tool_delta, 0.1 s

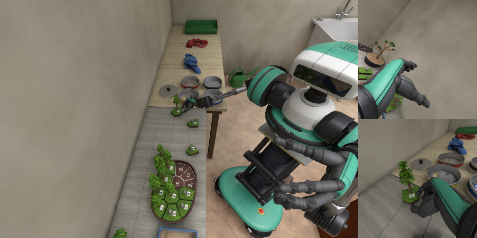R -16 930 927, -65 75 -12, -17 1 99, 17, tips 15 25 125, 15 69 126, 6 44 74, -10 41 66, -22 39 60. L 176 320 167, -95 2 32, 32 13 94, 96, tips 15 12 123, 21 -106 124, 4 -106 125, -13 -107 122, -28 -104 102. Base. Camera 1001, -4 74 67, 100 5 0

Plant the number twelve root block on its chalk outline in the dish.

R497534496499500501500t500500500i500500500m500500500l500500500 L500500500 B500500500
